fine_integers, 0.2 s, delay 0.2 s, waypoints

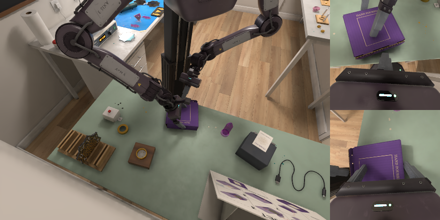R 260 -170 46, 18 47 -86, 82 -56 -13, 109. L 145 -98 43, 34 -56 -76, -86 -51 0, 0. Base. Camera 619 -464 757, -51 26 -82, 47 88 -1
25983,-17043,4590,-24416,-12335,-5525,10850,14503,-9763,4328,23137,-13097,8626,0,0,0,0

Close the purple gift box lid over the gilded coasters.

25784,-16866,4238,-24517,-12352,-5549,10789,13799,-9209,4385,23096,-12952,8807,0,-4,5,7
